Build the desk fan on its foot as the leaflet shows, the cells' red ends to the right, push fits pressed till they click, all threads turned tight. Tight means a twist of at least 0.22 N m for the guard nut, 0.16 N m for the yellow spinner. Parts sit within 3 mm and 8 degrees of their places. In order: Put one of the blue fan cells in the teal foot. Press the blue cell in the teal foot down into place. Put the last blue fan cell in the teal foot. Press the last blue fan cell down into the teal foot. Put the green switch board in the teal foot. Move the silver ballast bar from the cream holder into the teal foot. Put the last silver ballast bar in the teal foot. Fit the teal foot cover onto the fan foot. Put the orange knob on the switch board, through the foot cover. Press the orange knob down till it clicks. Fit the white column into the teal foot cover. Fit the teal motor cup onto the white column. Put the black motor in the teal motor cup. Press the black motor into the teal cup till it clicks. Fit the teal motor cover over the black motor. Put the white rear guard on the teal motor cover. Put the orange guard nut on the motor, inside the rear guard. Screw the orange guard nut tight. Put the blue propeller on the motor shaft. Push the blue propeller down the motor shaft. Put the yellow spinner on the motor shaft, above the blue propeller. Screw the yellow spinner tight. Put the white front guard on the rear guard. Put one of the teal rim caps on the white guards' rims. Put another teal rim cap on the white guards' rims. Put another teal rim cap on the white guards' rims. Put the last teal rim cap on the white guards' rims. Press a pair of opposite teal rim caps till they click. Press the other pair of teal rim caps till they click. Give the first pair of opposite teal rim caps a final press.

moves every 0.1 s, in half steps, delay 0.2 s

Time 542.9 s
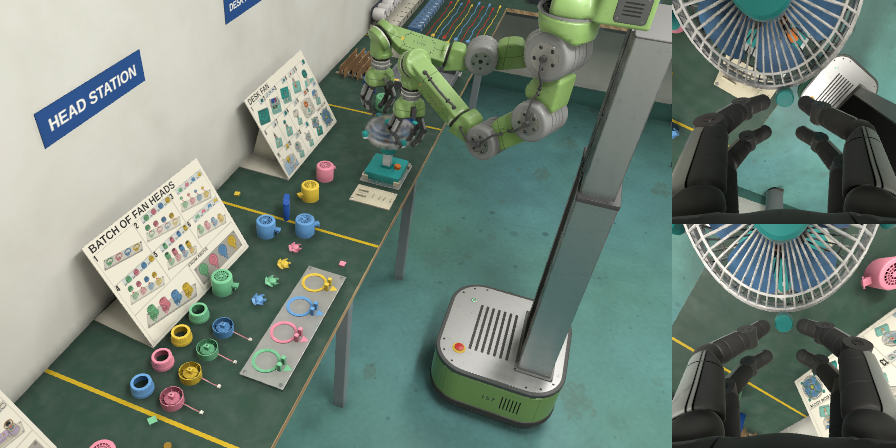C540 R542756700500600500408500462025t518479646i518521647m482521647r482479647e617697678 L561756650500600500598500519027t518521646i518478647m482479646r482521647e610719596

R502498498500500500500
hold
Rt500505500i500494500m500495500r500506500 Lt500495500i500505500m500505500r500495500
hold
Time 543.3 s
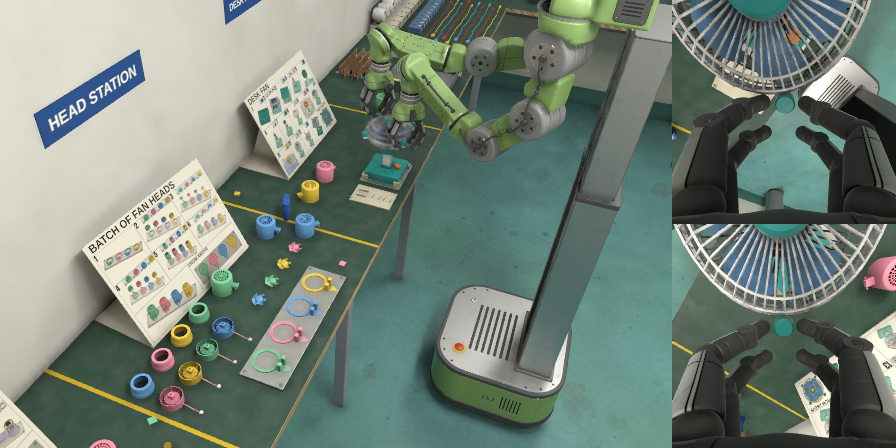C540 R542758699500600500408500462025t518479646i518521647m482521647r482479647e617698678 L561758650500600500598500519027t518521646i518478647m482479646r482521647e611720595

Rt500505500i500494500m500494500r500506500 Lt500495500i500505500m500505500r500495500
Rt500505500m500494500r500506500 Lt500495500i500505500m500505500r500495500
Rt500499500i500499499m500494500r500506500 Lt500501500i500505500m500505500r500495500
Rt500499500m500494500r500506500 Lt500501500i500501500m500505500r500495500
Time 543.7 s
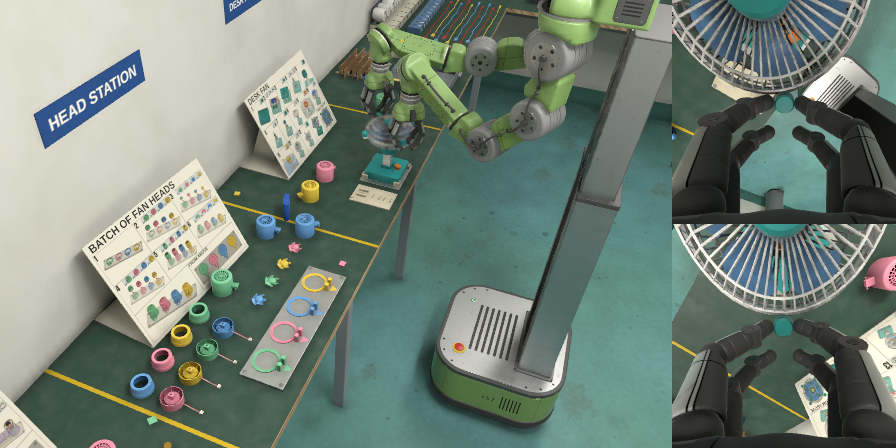C540 R542758700500600500408500462017t519483647i518517647m482516647r482484647e616698678 L561758650500600500598500519019t518517647i518483647m482483647r482517647e611720595

Rm500494500r500506500 Lm500505500r500495500
Rm500494500r500506500 Lm500505500r500495500
Rt500501499m500496499r500503499 Lm500505500r500495500
Rt500506498i500491497m500493496r500507496 Lm500505500r500495500
